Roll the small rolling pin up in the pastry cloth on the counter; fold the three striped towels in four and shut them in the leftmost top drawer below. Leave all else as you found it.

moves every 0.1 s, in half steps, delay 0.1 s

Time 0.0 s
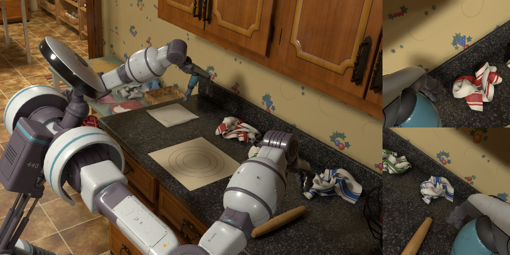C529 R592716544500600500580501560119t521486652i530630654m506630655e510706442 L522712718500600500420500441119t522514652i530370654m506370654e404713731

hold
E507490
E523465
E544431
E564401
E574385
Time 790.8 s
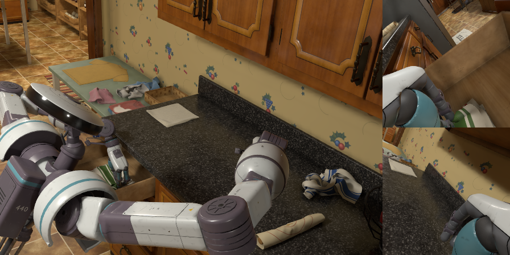C529 R572722587504596526515474595026t522535653i530581655m506582655e528669443 L438798662506600504439501580000t522453653i530435655m506437655e315713692

Lt500494500
Lt500493499
Lt501485495i499512496m501504498
Lt503473489i498520492m501509496
Lt504464483i498526488m501512494
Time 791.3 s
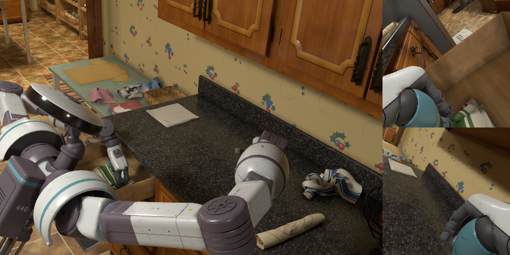C529 R572722587504596526515474595026t522535653i530581655m506582655e528669443 L438798662506600504439501580000t521451654i531435656m506438655e315713692

hold
hold
hold
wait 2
L498492503
L496484505
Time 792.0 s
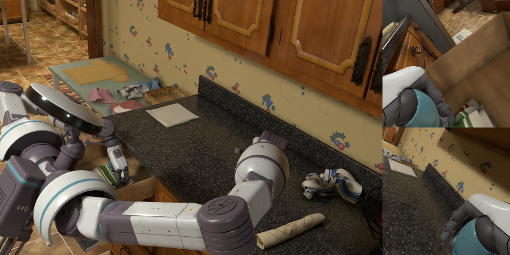C529 R572722587504596526515474595026t522535653i530581655m506582655e528669443 L438798662506600504439501580000t519449653i529440654m504440654e315713692

L494478508
L491478508
L493476510
L492474511
L490472513
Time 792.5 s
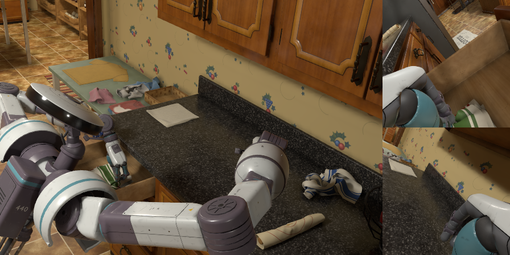C529 R572722587504596526515474595026t522535653i530581655m506582655e528669443 L437792664507600504439501580000t519449653i529440654m504440654e312714690

L489472514
L488472516
L487472518
L487474518
L487474518
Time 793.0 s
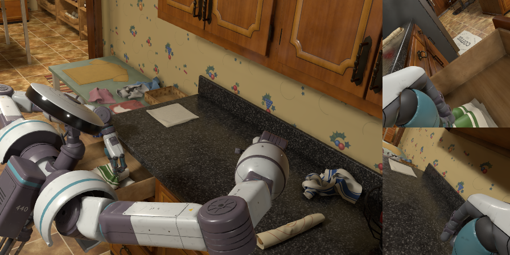C529 R572722587503596526515474595026t522535653i530581655m506582655e528669443 L434786668507600504439501580000t519449653i529440654m504440654e307715688

L487476518
L487478518
L488480516
L488480516
L489484514
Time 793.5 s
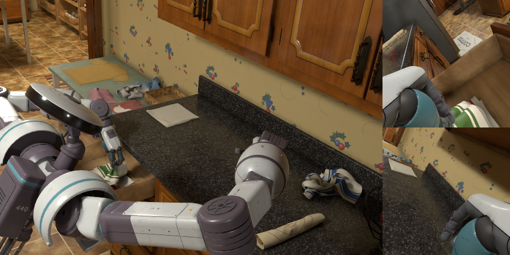C529 R572722587503596526515474595026t522535653i530581655m506582655e528669443 L430779673507600504439501580000t519449653i529440654m504440654e304716685

L490486513
hold
hold
hold
hold
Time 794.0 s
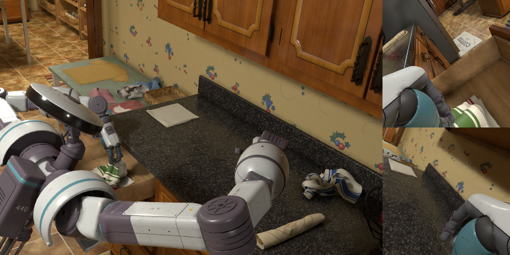C529 R572722587504596526515474595026t522535653i530581655m506582655e528669443 L429777675507600504440501580000t519449653i529440654m504440654e302717684

hold
hold
hold
hold
hold
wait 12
